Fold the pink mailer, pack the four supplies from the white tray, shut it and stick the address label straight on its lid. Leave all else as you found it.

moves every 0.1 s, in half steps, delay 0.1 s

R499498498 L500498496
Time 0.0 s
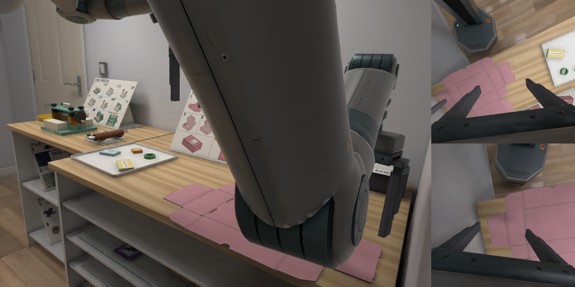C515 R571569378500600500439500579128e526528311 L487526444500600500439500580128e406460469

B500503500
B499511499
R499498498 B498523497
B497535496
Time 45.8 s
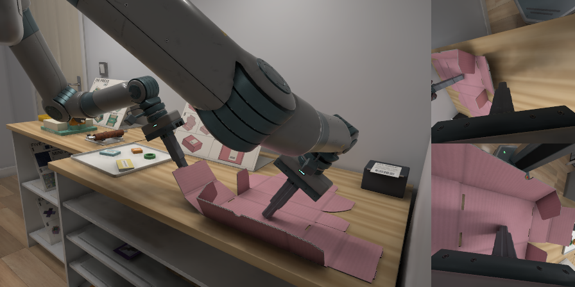C515 R541592419455586523431450553000e514511344 L486578455548587490428545553000e377537494

R500510479 L506498478 B502508499
R498510480 L506500481 B502506500
R499510485 L502500487 B501505500
R498510488 L501500493
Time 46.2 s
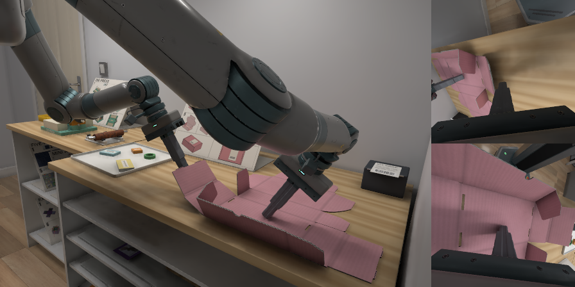C515 R541592419455586523431450552000e514511345 L486578454548587490428545553000e378538495

hold
hold
R499498498500500500500 L496454502
L498414505501500502510
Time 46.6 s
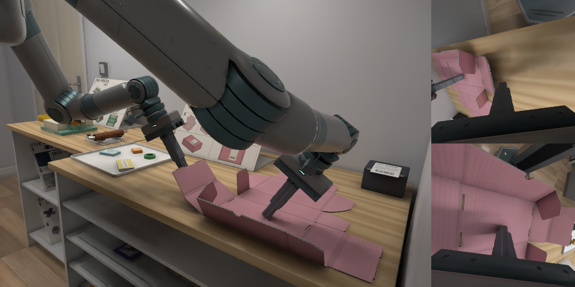C515 R541592419455586524431449552000e513511345 L486578454548587490428545553000e378538495

L527404508508500510509
R499494498499500498519 L565432505516500516515
R499462498 L602472503522500524500
R502426495500500500535 L622498501525500529515e683446459
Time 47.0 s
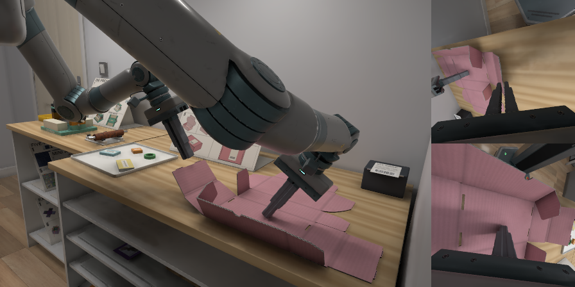C515 R541591420455586524431449552017e514511344 L491565455543590495426539555018e396533494

R505398493 L628514500527500533500e683434447
R512386489 L627516499526500531509e676424437
R528398476 L621520500527500528500e662418425
R546418463 L615524501526500527500e649414418
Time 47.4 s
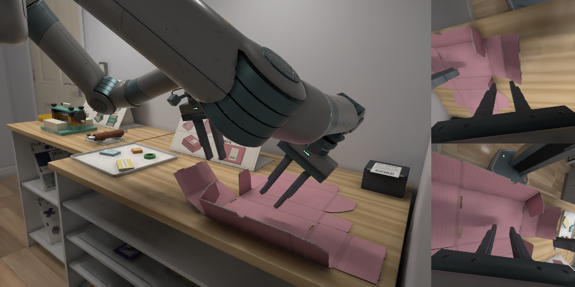C515 R543576418455586524431450552037e517505338 L513567455525596509421516559037e425522484

R542448465498500501500 L591540507520500519500
L563564511511500512500
L535584517
L520592519502500499500
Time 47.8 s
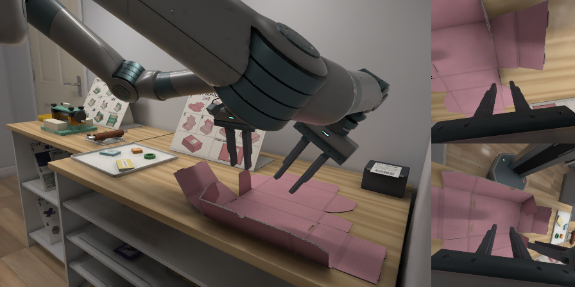C515 R549568413455586524431449552037e520502336 L528575456513597519420499559037e440513473

L509572516
hold
L499516503
L497504499499500498463
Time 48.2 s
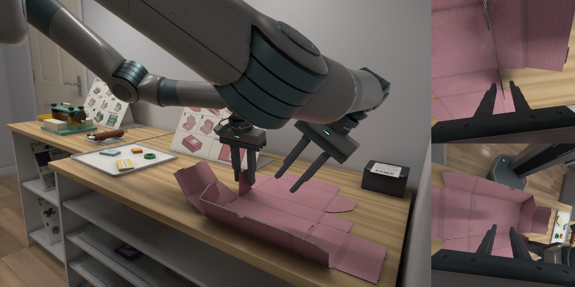C515 R549567413455586523431450553037e520502336 L530586458514597520420499559037e440514471

hold
hold
hold
L498498501
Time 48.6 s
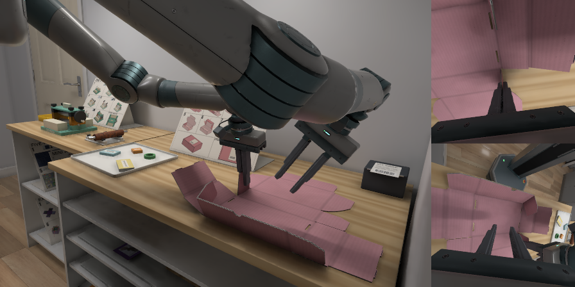C515 R549567413455586523431450553037e520502336 L530586458514597520419500559002e439515471

L499498498504500498500
L498496496506500494500
R481496503 L484496500
R462496510 L463496507
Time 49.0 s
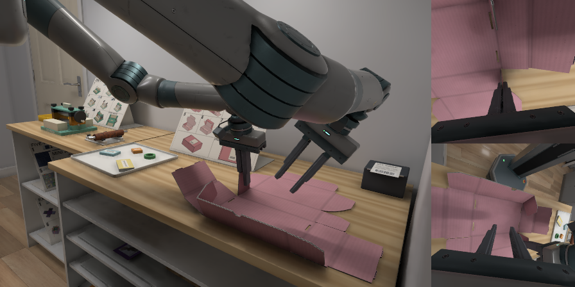C515 R549567413455586524431450552037e520502336 L530586457516596522419500559002e439515471

R443496513 L442496516502500499500
R436498517500498500500 L434498518
R434498518 L432498517e455524538
R436498517 L436498517e457520538
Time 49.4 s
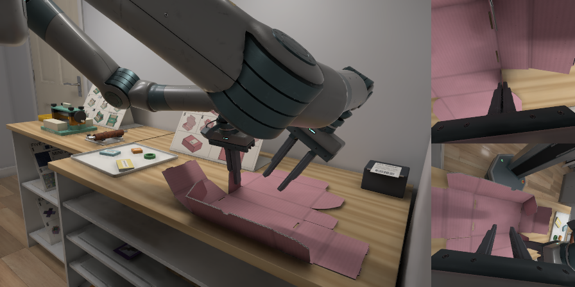C515 R539567416455586523431450552037e517505333 L521586460517596522419501559002e430521477

R450498514 L450500514499498503500
L473500508496500505524
L489500504494500506500
hold
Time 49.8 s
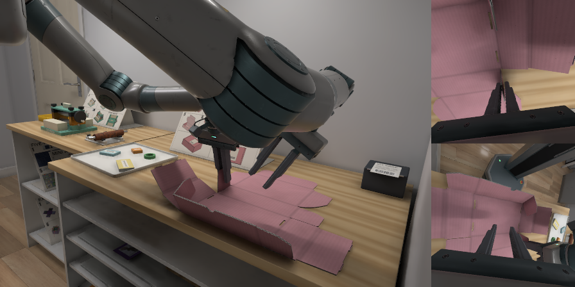C515 R534567418455586523431450552037e516506332 L515586462514597520419500559026e426523481

hold
hold
hold
hold
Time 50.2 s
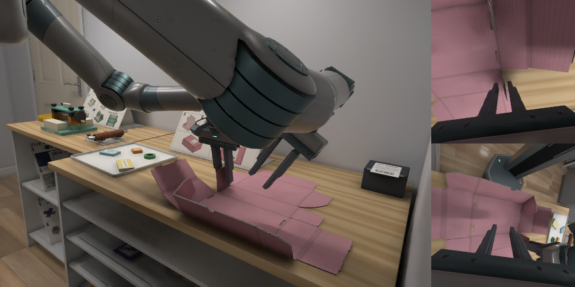C515 R534567418454586523431450552037e516506332 L515586462514597520419500559026e426522481

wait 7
L495498503
R496498502
hold
hold
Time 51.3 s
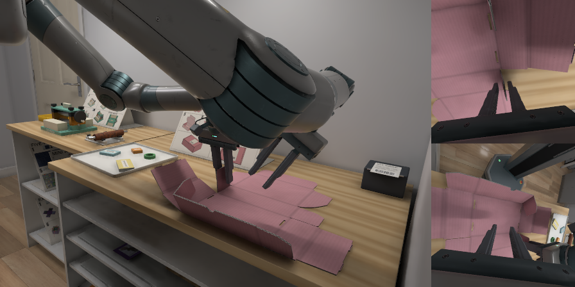C515 R534567418454586523431449552037e516506332 L515586462514597520419500559026e426522481

hold
R498504460496500489493
R501508419494500476485 L497490499
R503508382492502468500 L497454499
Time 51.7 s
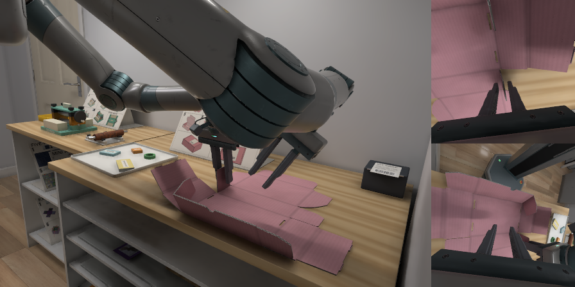C515 R534568415457587522430452552021e515506326 L515586462514597520419500559026e426522481

R504502370490502465491 L497412495499500498494
R504500366490502465500 L500394475491500500500
R505498367488502466494 L502406449482500501492e526478497
R505498367488502466500 L504440416470502503500
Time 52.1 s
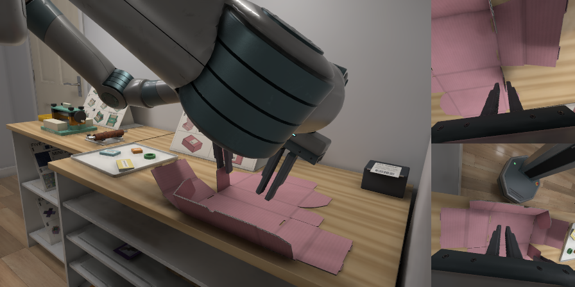C515 R535569394476596517422471556003e510500304 L515574460515597517419502559012e428520483

R505504372488502466495 L505468390461502503495
R503532393491502471500 L507488373456504504500
R501566419493502479500 L506502371455502502495
R498598455 L505536397464502501500
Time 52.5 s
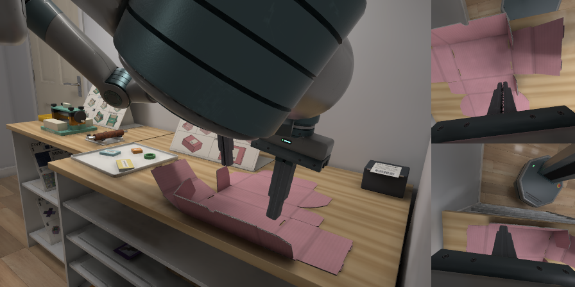C515 R536572374495599511419489558000e505493288 L516568442512599496420513558000e431521475

R500610479497500495500 L503576430473502501500
R498584496 L501610465
L499620485e485520476
R496512500 L496596497
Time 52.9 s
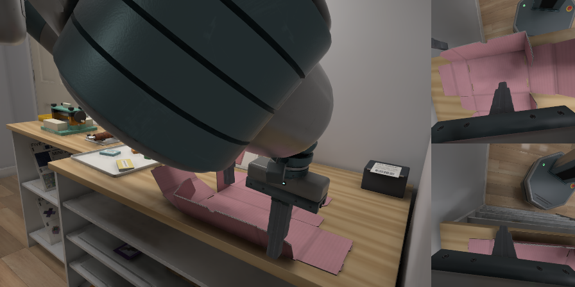C515 R536588370498599510419492558000e501499289 L517584430511598481420520557000e429525468

L496564500
L496538502
L498528501
L496518502
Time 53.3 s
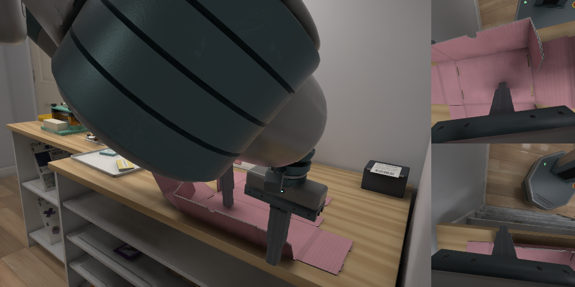C515 R536588369498599510419493558000e501499289 L517592430511597481420520557000e427526467

hold
hold
hold
hold
hold
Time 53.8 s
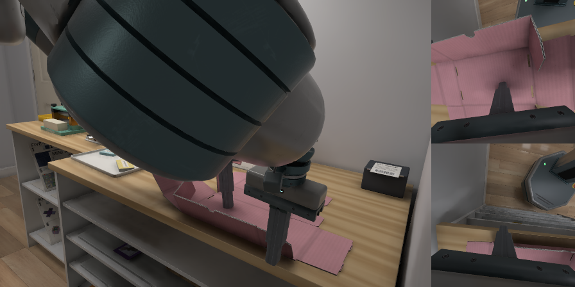C515 R536589369498599510419493558000e501499289 L517593430512597481421521557000e427526467

hold
R528498530502500508500
R551498563502500517500
R551498600506500527500
R523498617507498530500
R479502619513498532500
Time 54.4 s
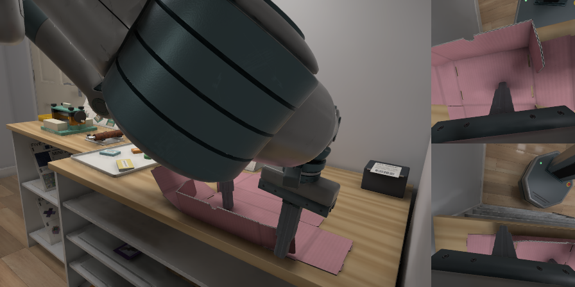C515 R543588379488599512420483558000e507504304 L517593430512597481421521557000e427526467

R436504613517498532500 L498512501
R401504582518500529500
R391498546517500523500e477522492
R413498520
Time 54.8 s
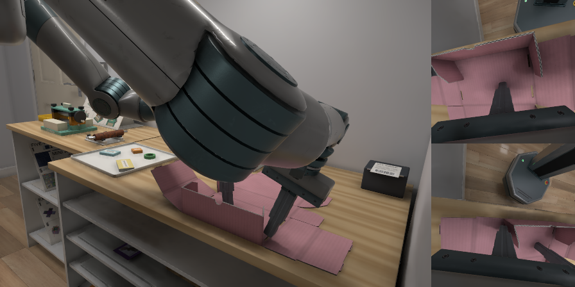C515 R531588397470593522425463555000e506510312 L517593430512597481420521557000e427526467

R455498506
R519498501499500498500
R564500497494500494500
R587500480489500483500
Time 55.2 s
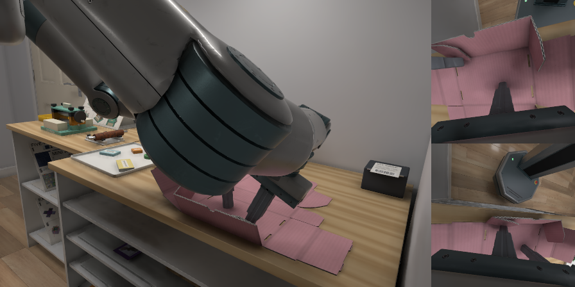C515 R528588398468592523425461554000e506510312 L517593430512597481420521557000e427526467

R588498465483500477500
R587494484481500474500
R593488520481500474500
R600486552484500475500
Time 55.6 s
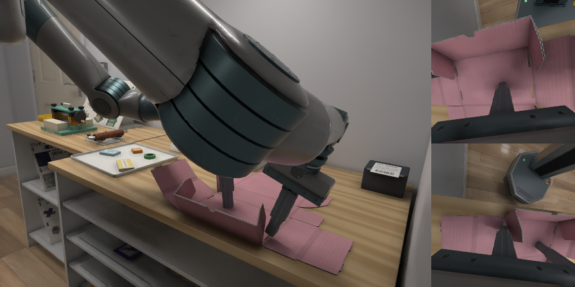C515 R543588394479597515422474557000e511507316 L517593430512598481420521557000e427526467

R602486565485500476500
R605488563485500476500
R607490557486500478500
R609492552486500478500
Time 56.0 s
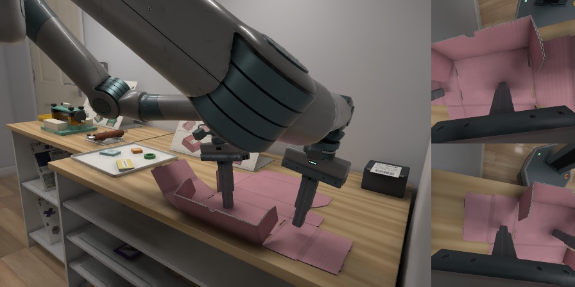C515 R560587403491599506419489558000e517505334 L517593430512597481420521557000e427526467

R604494548487500480500
R574496535490500485500
R540496519
hold
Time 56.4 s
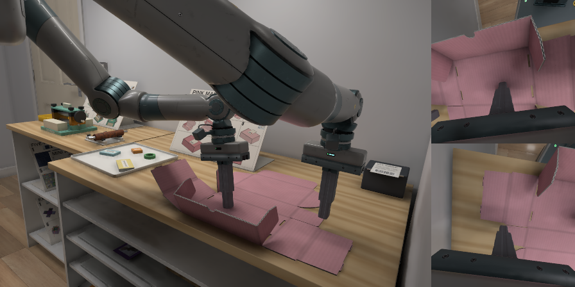C515 R576586410500600499419501558000e520502349 L517593430512597481420521557000e427526467

hold
hold
R498500501
hold
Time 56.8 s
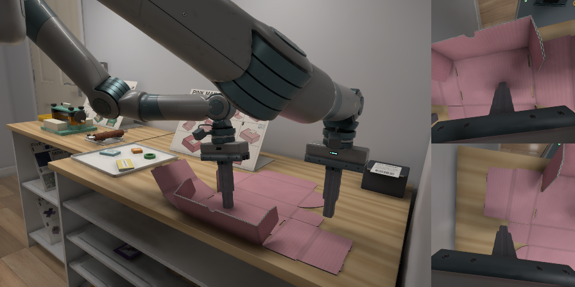C515 R577586411502600499419502559000e520502349 L517593430512598481420521557000e427526467

hold
hold
hold
R500500500
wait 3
R499510503
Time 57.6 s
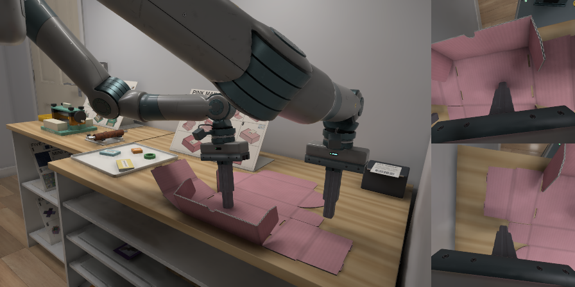C515 R577586411502600499419502559000e520502349 L517593430512598481420521557000e427526467

R501522502
R500534500
R500536500500498500500
R497532499
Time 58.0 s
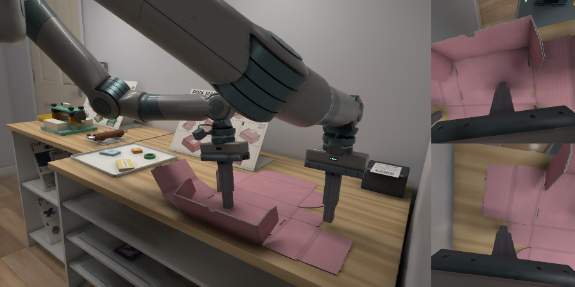C515 R577591411502600499419502558000e519503351 L517593430512598481420521557000e427526467

R496524502
R495514503
R495506503
R491502505
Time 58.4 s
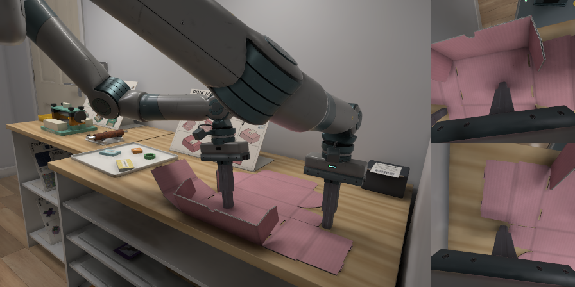C515 R577594411502600499419502558000e518504353 L517593430512598481420521557000e427526467

R488502507
R488502507500500500500
R489502506
R493500504
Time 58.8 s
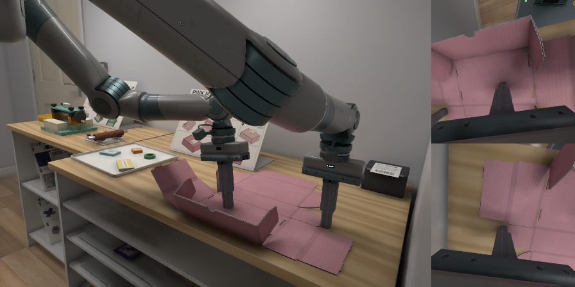C515 R576594411502600498419503558000e518504352 L517593430512598481420521557000e427526467

R493496504
R495490503
R495484503
R495480503
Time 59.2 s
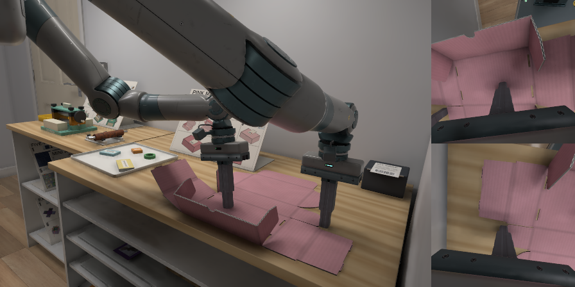C515 R576593412502600498419503558000e518504352 L517593430512598481420521557000e427526467

R495478503
R493474504
R492472507
R489468509
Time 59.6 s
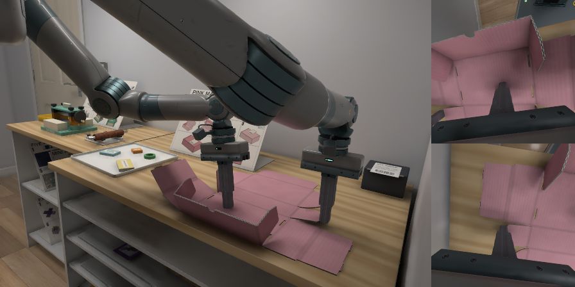C515 R575589412502600498419503558000e519503350 L517593430512598481420521557000e427526467

R487468509e510488492
R482466512
R480468513
R483478511
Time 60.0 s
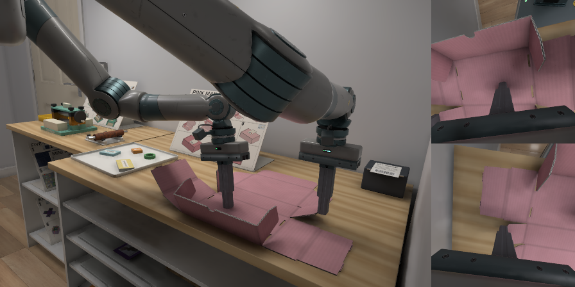C515 R573583413503600498419503558000e520502348 L517593430512598481420520557000e427527467

R491488505
R511502491503500505500
R528510480508500510500
R535518476510500515500
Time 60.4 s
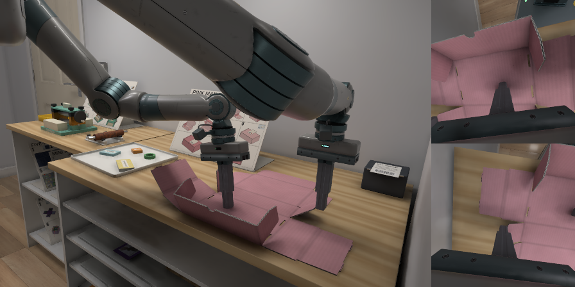C515 R574583413500600500419500558000e521501348 L517593430512597481420521557000e427527467

R528522480514500517500
R513518491512500514500
R503510496507500508500
hold
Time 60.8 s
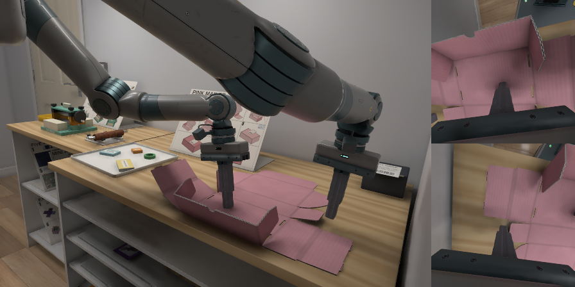C515 R578587410492599506419489558000e521500351 L517593430512598481420521557000e427527467

hold
hold
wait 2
R496516502505500509500
R494534506510500515500
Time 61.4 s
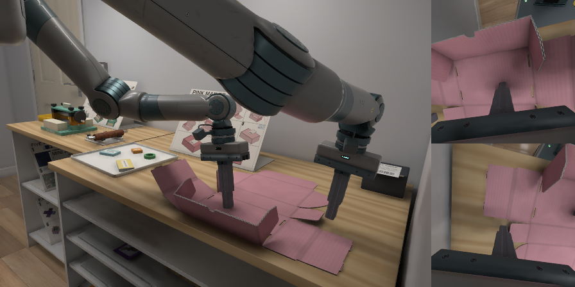C515 R578587410491599507419489558000e521500351 L517593430512598481420521557000e427527467

R490540508510500515500
R487530509508500510500
R483508511516502507500
R481490515525504509500
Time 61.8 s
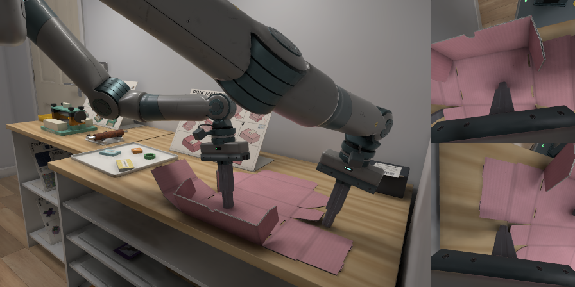C515 R576593412483598513420479557000e520501357 L517593430512597481420521557000e427527467

R479472516533506507500
R477458517535508501500
R466450526530508497500
R453448535520506496500
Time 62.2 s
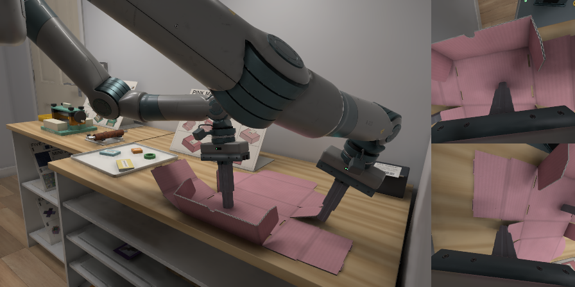C515 R573587414483593532423467555000e518505343 L517593430512598481420520557000e427527467

R440454540508502498500
R432466542496498500500
R428482544486496503500
R428500544480494504500
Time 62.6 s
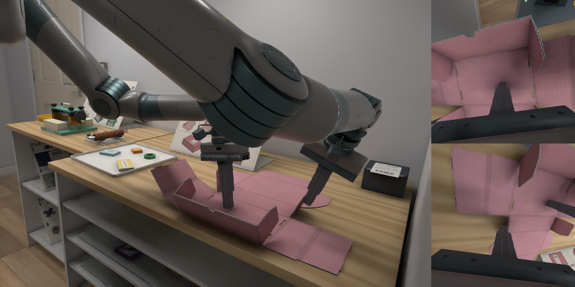C515 R563581421484593532423468555000e516508338 L517593430512597481420521557000e427527467

R433518544474492503500e502500561
R441534542472492499500
R453550535471494493500
R463558525472496486500
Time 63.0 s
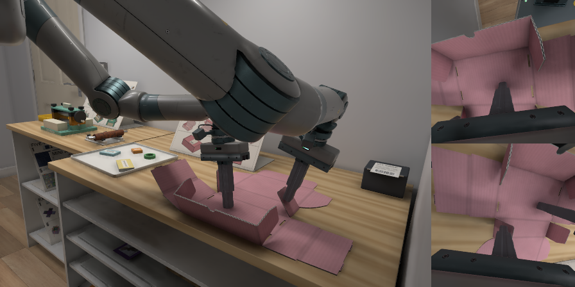C515 R553585428483597517421476556000e515508348 L517593430512597481420521557000e427526467

R478544514479498487500
R489518506489500492500
R506482494502500504500
R518454488509500511500
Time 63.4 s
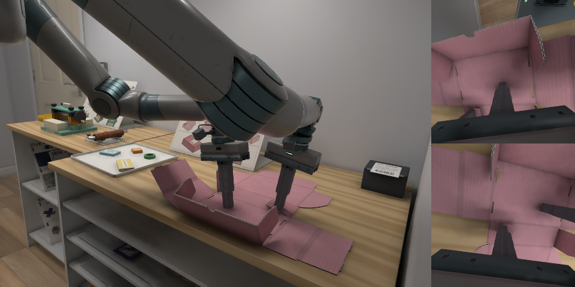C515 R551590429488599508419485557000e514510352 L517593430512597481421521557000e427526467

R535440476507500508500
R546444468500500500500
R557458459494500494500
R561474457493500492500
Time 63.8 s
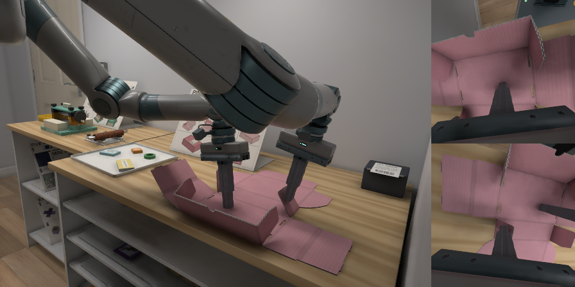C515 R558581425486598510420483557000e518505349 L517593430512598481420521557000e427526467

R547488465
hold
hold
R500498500499500498500
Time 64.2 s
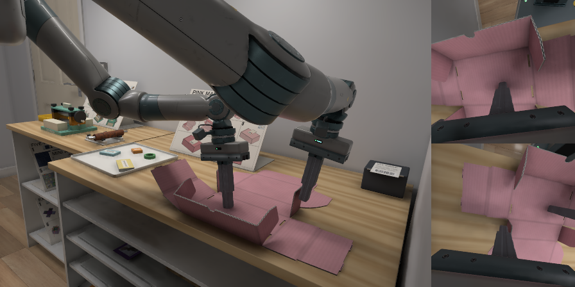C515 R564580420488599508419485557000e519503348 L517593430512598481420521557000e427526467

R500498500
hold
hold
R504478511489500492510
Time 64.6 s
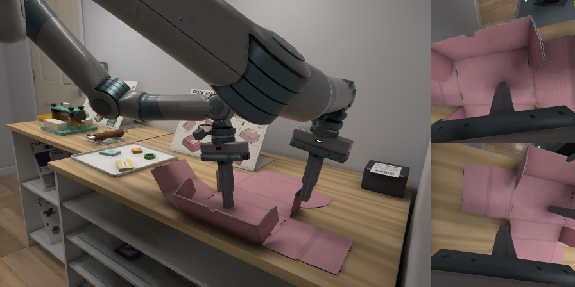C515 R564580420489599508419486557000e519503348 L517593430512597481420521557000e427526467

R505460522477500487538 L496506502500500500519
R497454536476500486500 L496470502
R484466536481500490500 L490434508499498503519
R478504526 L490392508
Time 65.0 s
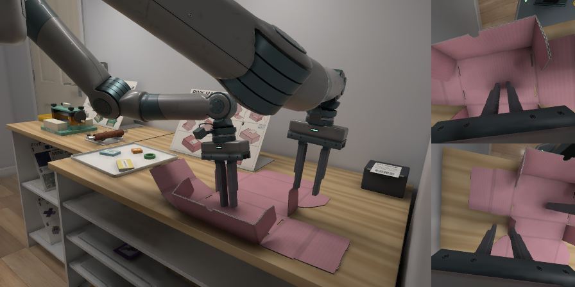C515 R565575424495600497419498558038e521500355 L517589430511598481420520557036e427526468

R479538512494500497500 L486374508
R484568500 L461388521e496488543
R487574498 L442412536
R493554499 L447444536
